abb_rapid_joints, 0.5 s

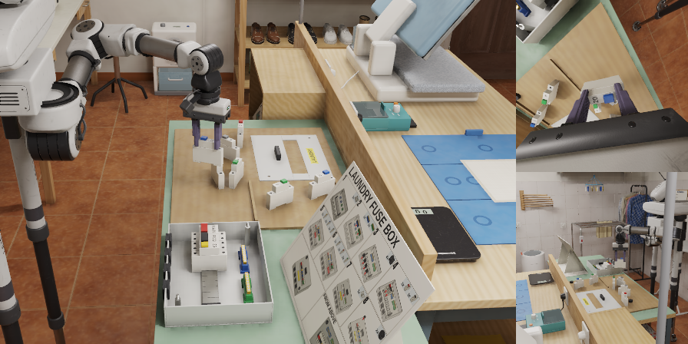R joints -88 107 76 125 69 91 72, 586 137 183, 1 1 -100, -93 38 0, 44. Torso joints 650. Base. Camera 555 -1221 881, 11 86 -50, 99 -10 4
MoveAbsJ [-87.6,107.3,75.9,125.3,68.7,91.3,72.3], vmax, fine, tool0;
g_MoveTo 44.1;
Set_torso [650.5];
Set_base [0.0,0.0,0.0];

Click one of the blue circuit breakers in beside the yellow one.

MoveAbsJ [-65.5,108.6,74.6,130.0,66.6,89.3,30.1], vmax, fine, tool0;
g_MoveTo 34.2;
Set_torso [651.6];
Set_base [-0.1,0.0,0.0];
